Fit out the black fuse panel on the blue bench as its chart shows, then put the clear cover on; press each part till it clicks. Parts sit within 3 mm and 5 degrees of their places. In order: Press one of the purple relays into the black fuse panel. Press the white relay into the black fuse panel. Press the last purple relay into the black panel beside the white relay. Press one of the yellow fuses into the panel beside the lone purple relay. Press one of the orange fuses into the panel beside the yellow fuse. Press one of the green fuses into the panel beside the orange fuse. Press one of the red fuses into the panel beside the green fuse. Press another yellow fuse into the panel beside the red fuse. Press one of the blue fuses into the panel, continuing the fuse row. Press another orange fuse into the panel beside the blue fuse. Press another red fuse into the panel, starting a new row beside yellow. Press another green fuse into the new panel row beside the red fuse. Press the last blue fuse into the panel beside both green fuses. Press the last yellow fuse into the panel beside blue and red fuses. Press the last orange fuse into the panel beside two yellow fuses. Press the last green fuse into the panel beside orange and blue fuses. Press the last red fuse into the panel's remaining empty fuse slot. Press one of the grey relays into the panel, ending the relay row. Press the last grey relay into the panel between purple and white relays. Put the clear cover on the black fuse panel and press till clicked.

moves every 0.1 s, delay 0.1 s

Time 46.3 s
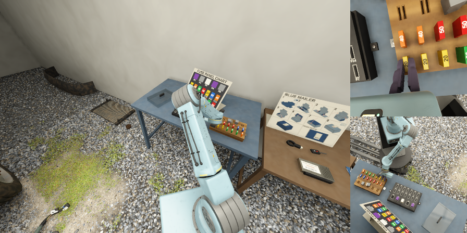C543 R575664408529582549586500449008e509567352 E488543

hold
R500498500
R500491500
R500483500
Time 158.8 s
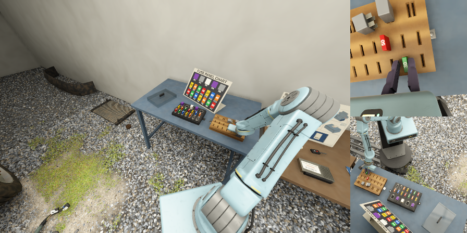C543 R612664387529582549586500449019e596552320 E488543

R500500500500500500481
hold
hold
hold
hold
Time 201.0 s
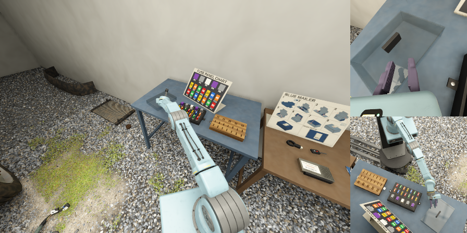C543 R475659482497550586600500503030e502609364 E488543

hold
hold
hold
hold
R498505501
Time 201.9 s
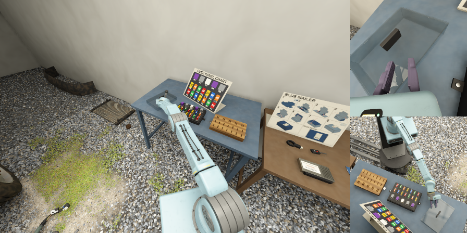C543 R474662482498550586600500503030e502614364 E488543

R499508500
R498508496499500500500
R497508492498500500500
R495508486496501499500
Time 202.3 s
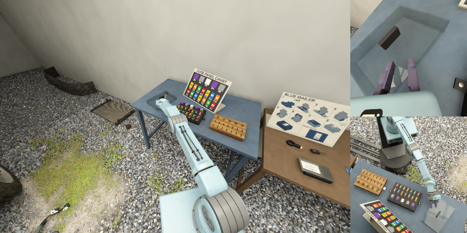C543 R474664482498550587600501502030e501616364 E488543

R494508482494501499500
R493508478493501499500
R493508476493501499500
R493508474492501499500
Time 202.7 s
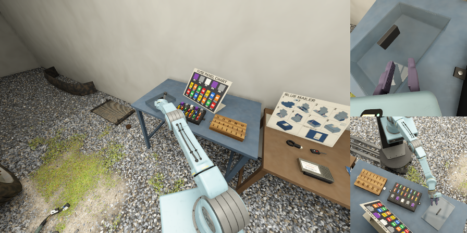C543 R471664476499554584600500501030e497606362 E488543

R492508473492502499500
R492509473492502500500
R491509472492501500500
R492509473492501499500
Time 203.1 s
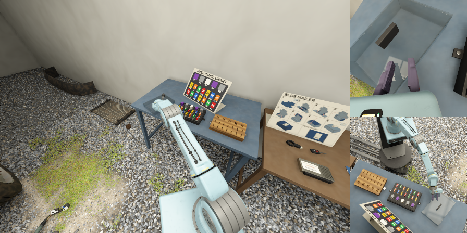C543 R468664466501561579600501498030e493595358 E488543

R492509474492501499500
R492509477493501500500
R494509480494501500500
R495509483494501499500
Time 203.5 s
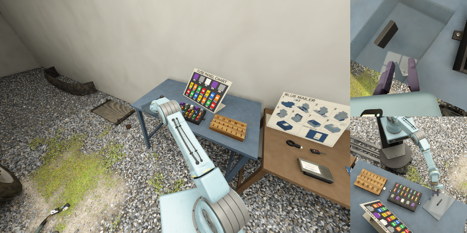C543 R465664456502568574600501496030e491587354 E488543

R496508486
R497505491496500500500
R498500496
R500491500499499499500
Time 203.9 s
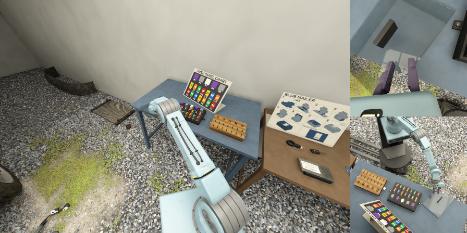C543 R464664451503571570600500495030e491583353 E488543

R500483502501498499540
R499482507506494500540
R499489513511490501540
R498494514511489500534
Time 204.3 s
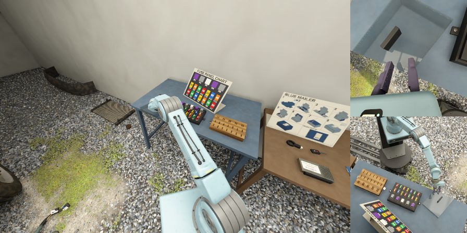C543 R463658452500569573600500500038e492580352 E488543

R498496510508490500500
R499498509506491501500e464523484
R497497508506491501500e470525487
R497497511507490501500e481526495
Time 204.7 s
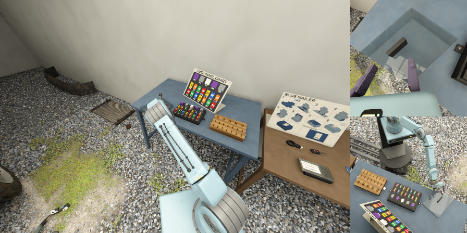C543 R463657457488559580599500515072e478586346 E488543

R497497513507486501500e490527502
R496498515506484502500
R497499514505483502500
R498500515504483502500
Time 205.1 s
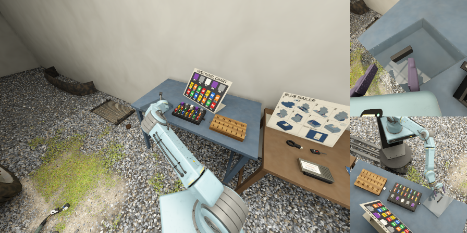C543 R462656462471551581594500533072e474597346 E488543

R498500515503483501500
R498500515501484501500
R498500516500484500500
R499502515500487500500
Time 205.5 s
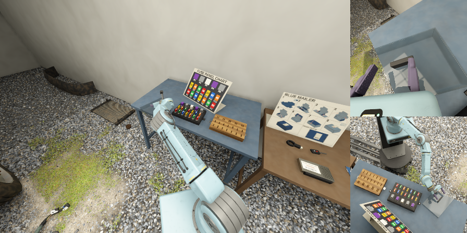C543 R460655468451547573583500556072e484603354 E488543

R499503512500492500500
R499502507
R500501503500499501500
hold
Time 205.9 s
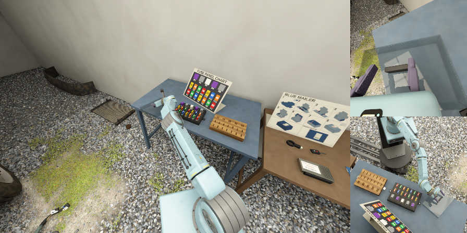C543 R460656473442547566575500566072e494611361 E489543

hold
hold
hold
R502505501
R502510501
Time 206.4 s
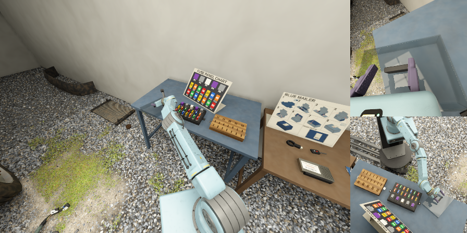C543 R460657474441547566575500566072e495612361 E488543

R502514500500500499500
R499513499
R498510498
R497506498
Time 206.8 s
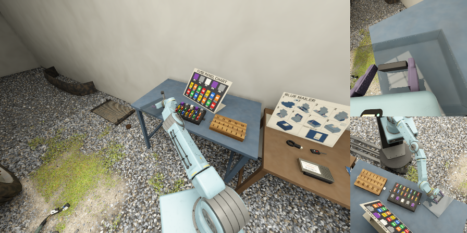C543 R460662474442547566575500566072e496615362 E488543

R498503498
hold
hold
R500499500500500500460
R500499500500500500460
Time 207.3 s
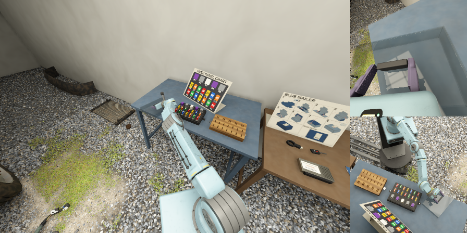C543 R460663473442547566575500566072e495615361 E488543

R500500500500500500460
R500500500500500500460
R500500500500500500490
R500500500500500500490
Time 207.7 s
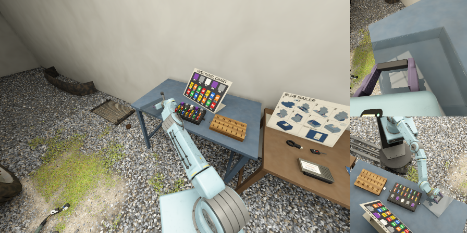C543 R460663473442547566575500566060e495615361 E488543

R500499500500500500490
R500491500
R500481500e494491497
R500468500e495482497
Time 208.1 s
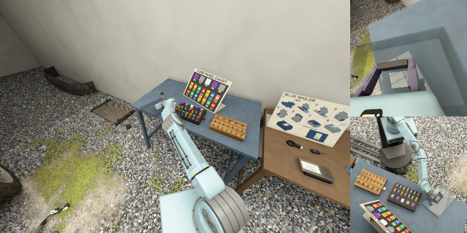C543 R460662473442547566575500566059e495614361 E488543

R501463499e495476495
R508463498500504501500
R516471495500508501500
R527481493500513500500
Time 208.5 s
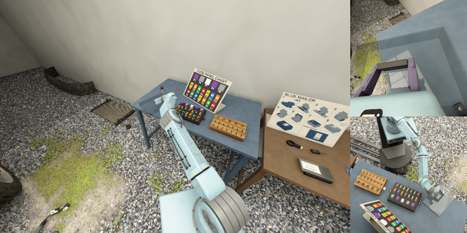C543 R461648473443547567576500565059e492604359 E488543

R536489490500516500500
R537495488500517500500
R538499489500518500500e484484485
R535500490500518500500
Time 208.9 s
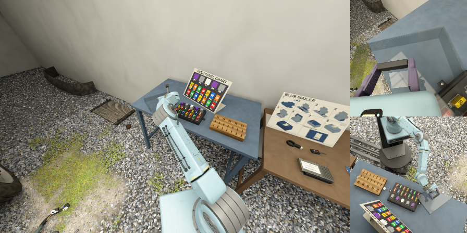C543 R475642469459547578589500547059e485591352 E488543

R535501490500519500500
R534500490500519500500
R533499490500519500500
R533499490500519500500
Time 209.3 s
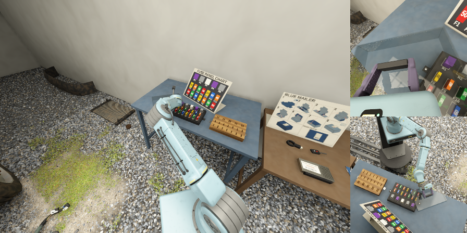C543 R490642464482547586598500521059e480587347 E488543

R533500490500518500500
R533500490500518500500
R534500489500518500500
R534499488500518500500
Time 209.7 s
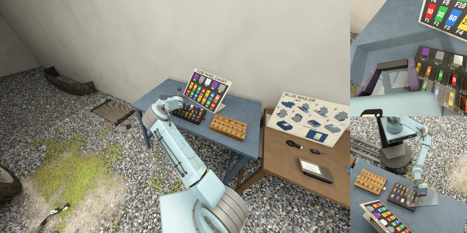C543 R504642460506547588600500493059e477586344 E488543

R535499488501518500500
R538499487501518500500
R540500486500518500500
R538501487500516500500
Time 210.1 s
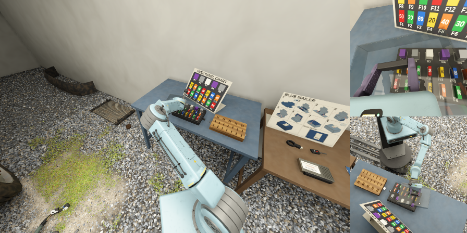C543 R520642454530547583594500466059e476585343 E488543

R535503487500513500500
R526504490
R516505494e497510502
R509506497e496512502
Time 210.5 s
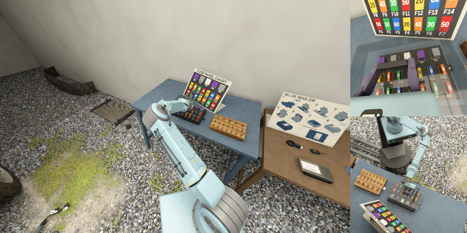C543 R534643449544547576586500450059e477585344 E488543

R503505499500501500500e497509501
R501502499e499503500
R500501499
hold
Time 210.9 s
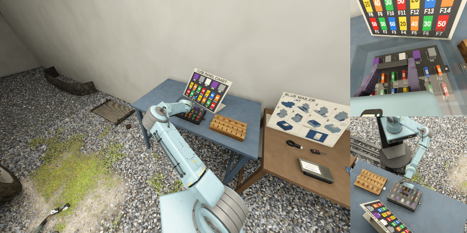C543 R537645448545547576586499449059e476589345 E488543

hold
hold
R500503499501499501500
R500507499
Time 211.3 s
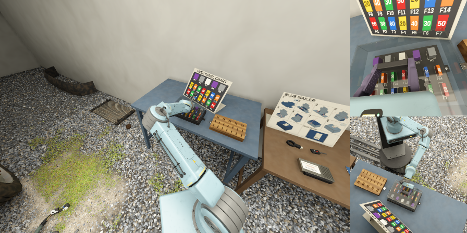C543 R537646448545547576586500449059e476589345 E488543

R500511499
R500511500
R500512500
R500511500
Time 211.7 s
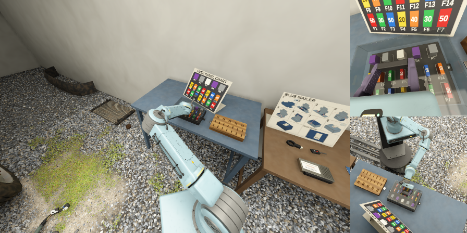C543 R537650448544547576586500450059e474594345 E488543

R500510499
R500508500
R500509500
R500511500
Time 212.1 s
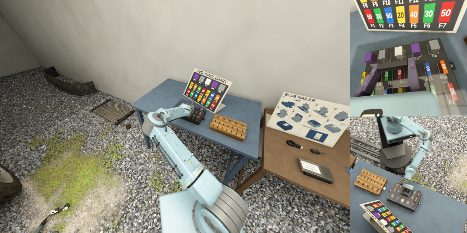C543 R537655448544547576586500450059e473599346 E489543

R500513500
R500519499
R500520499
R499519500
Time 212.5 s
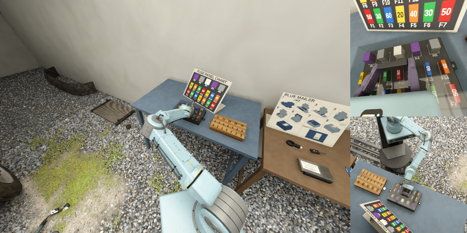C543 R537656449544545578586502450060e472603347 E488543

R499511500
R500502500
R500498499
R500495499
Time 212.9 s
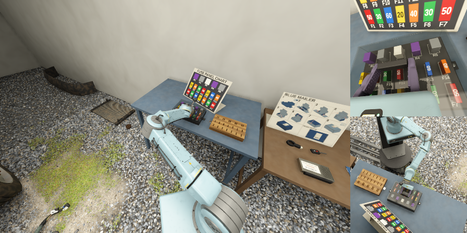C543 R537656448544545577586502450060e472603345 E488543

hold
hold
R500495500499500499512
hold
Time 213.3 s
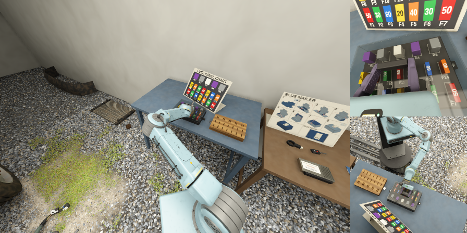C543 R537656448544547577586501450059e473600346 E488543

hold
hold
R499500499
R499491496
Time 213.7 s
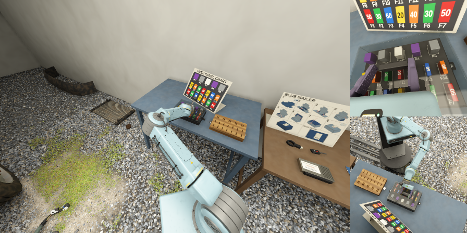C543 R537655448544547576586500450072e473599346 E488543

R499481493
R496472488
R492467485
R486465477
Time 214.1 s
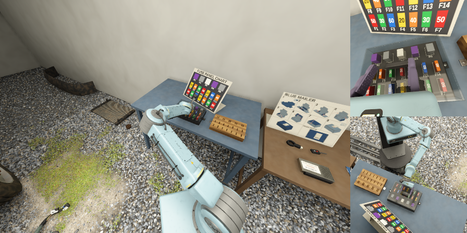C543 R536645444544547576587500450072e472592343 E488543

R483468470
R480473465
R479476463
R480478465
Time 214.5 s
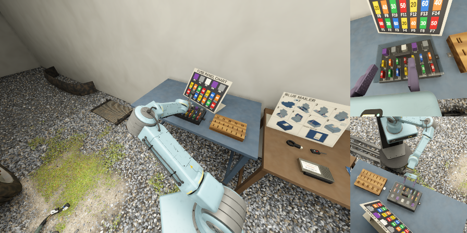C543 R528632431544547577587500450072e466578330 E488543

R482480468
R485485475
R489489481
R493493488
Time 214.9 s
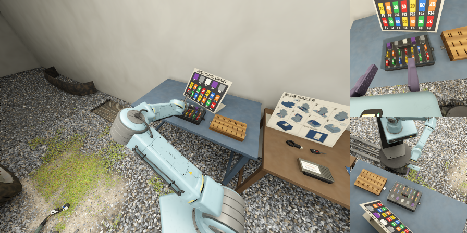C543 R521624418544547577587500450072e461569316 E488543

R495494491
R497497495
hold
hold
